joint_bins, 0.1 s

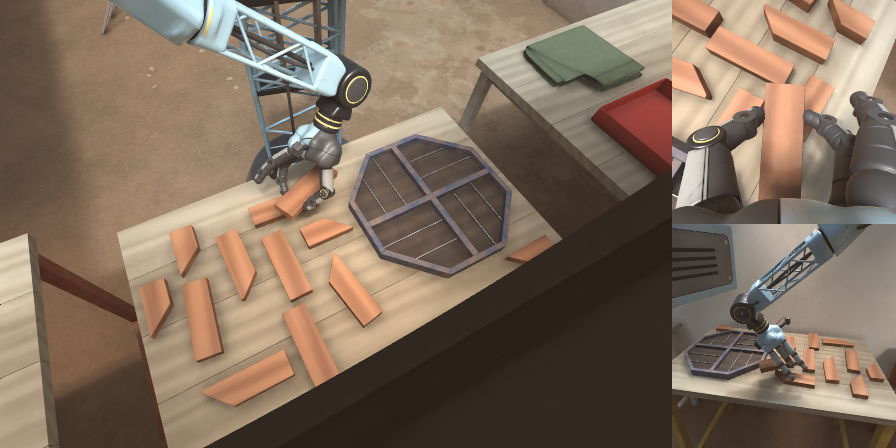R joints 38 85 38 131 41 -84 69, 514 -86 892, 35 -48 -81, -77 -64 5, 49, tips 0 -37 175, 30 94 177, 0 35 177, -30 94 177. Torso joints 786. Base. Camera 983 -105 1586, -47 12 -88, 22 97 1

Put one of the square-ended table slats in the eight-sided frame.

120 129 129 126 127 128 123 58 128 128 128 128 128 128 128 128 128 128 128 128 129 128 128 128
